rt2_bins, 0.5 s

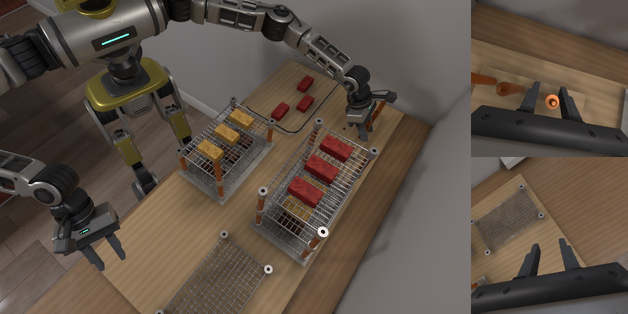R 566 -256 187, 50 -4 -87, -8 -100 0, 36. L 607 564 64, 46 18 -87, 37 -93 0, 36. Base. Camera 840 -101 828, -44 28 -85, 56 83 -1

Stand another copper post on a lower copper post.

0 128 128 128 128 128 128 172 128 128 137 128 128 128 255 128 128 128
